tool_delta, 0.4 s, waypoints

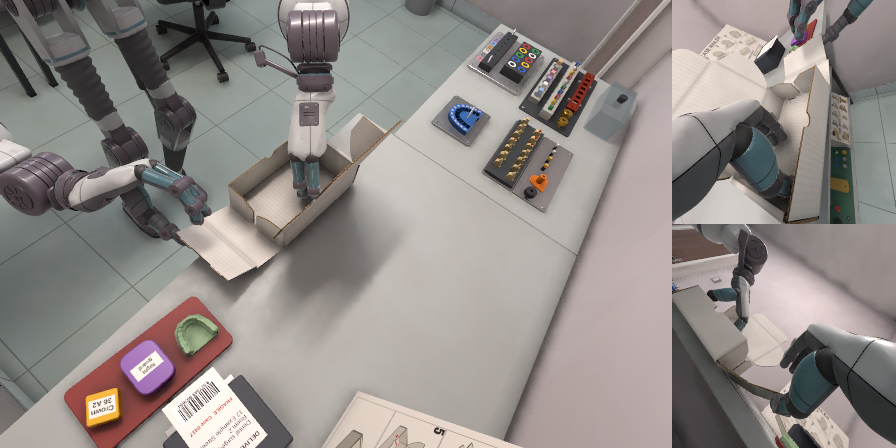R -139 576 325, 83 34 -45, 47 -86 20, 51, tips 22 21 153, 29 93 154, 6 93 155. L 59 624 488, 21 98 -3, 2 2 100, 68, tips 21 -14 153, 30 -102 154, 6 -102 154. Base. Camera 1498, 15 85 51, 98 -18 0

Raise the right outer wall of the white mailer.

R521580491499502499499t500502500m500500500 L501501506501500500497t502497501i500501499m500501500 B500500500
